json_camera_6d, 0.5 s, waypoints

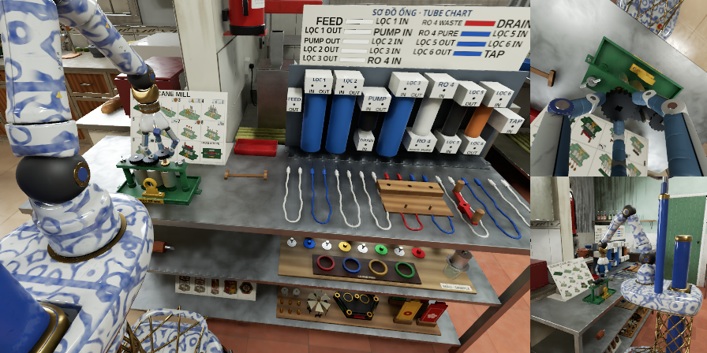R -348 -84 917, 1 80 60, -99 -5 9, 43, tips 0 -29 146, 25 15 146, -26 16 146. Base. Camera 649, 0 -80 -59
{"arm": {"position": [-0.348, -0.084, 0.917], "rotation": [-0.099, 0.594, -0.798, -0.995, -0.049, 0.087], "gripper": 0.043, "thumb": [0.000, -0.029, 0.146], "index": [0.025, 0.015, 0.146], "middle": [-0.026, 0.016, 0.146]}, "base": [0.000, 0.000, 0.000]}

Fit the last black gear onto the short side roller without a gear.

{"arm": {"position": [-0.347, -0.081, 0.920], "rotation": [-0.103, 0.596, -0.797, -0.995, -0.053, 0.089], "gripper": 0.028, "thumb": [0.000, -0.016, 0.141], "index": [0.009, 0.007, 0.140], "middle": [-0.009, 0.006, 0.139]}, "base": [0.000, 0.000, 0.000]}
